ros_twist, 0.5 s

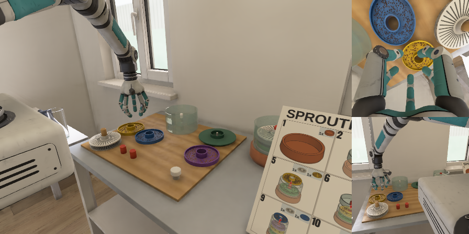R 623 390 110, 0 -1 -100, 0 100 -1, 61, tips 0 -39 147, 37 -12 147, 22 31 146, -22 31 146, -36 -12 146. Base. Camera 81 -386 434, 67 64 -36, 67 -74 -6

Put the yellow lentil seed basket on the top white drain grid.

twist: {linear: {x: -0.017, y: 0.063, z: -0.064}, angular: {x: 0.00, y: 0.00, z: 0.00}}
gripper: {position: 0.061}
thumb: {thumb_x: 0.000, thumb_y: 0.000, thumb_z: 0.000}
index: {index_x: 0.000, index_y: 0.000, index_z: 0.000}
middle: {middle_x: 0.000, middle_y: 0.000, middle_z: 0.000}
ring: {ring_x: 0.000, ring_y: 0.000, ring_z: 0.000}
little: {little_x: 0.000, little_y: 0.000, little_z: 0.000}
cmd_vel: {linear: {x: 0.000, y: 0.000}, angular: {z: 0.000}}
